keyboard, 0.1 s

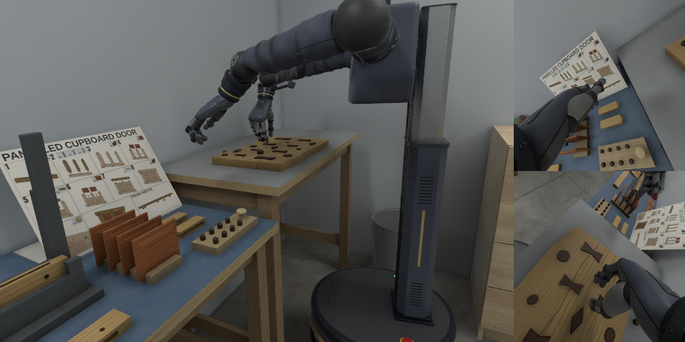R 30 205 1210, 14 96 22, -52 26 -81, 30, tips 15 25 124, 24 70 126, 7 69 125, -10 40 66, -22 39 59. L -121 160 864, 0 100 0, 95 0 -30, 0, tips 64 -96 80, 23 -81 105, 5 -84 111, -13 -78 106, -32 -69 91. Base. Camera 1133, -1 27 96, 100 5 0

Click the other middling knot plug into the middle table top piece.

R> x1
